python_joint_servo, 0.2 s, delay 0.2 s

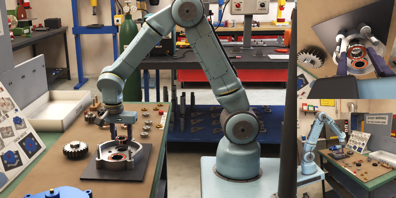R joints -3 20 0 119 -13 47 87, 476 27 77, 1 0 -100, -100 8 -1, 46. Torso joints 468. Base. Camera 211 1148 563, 12 -95 -30, -99 -12 -3
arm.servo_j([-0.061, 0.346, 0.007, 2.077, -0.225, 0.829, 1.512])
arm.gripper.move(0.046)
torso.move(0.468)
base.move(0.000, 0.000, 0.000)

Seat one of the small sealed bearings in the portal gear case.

arm.servo_j([-0.061, 0.357, 0.006, 2.087, -0.216, 0.803, 1.517])
arm.gripper.move(0.037)
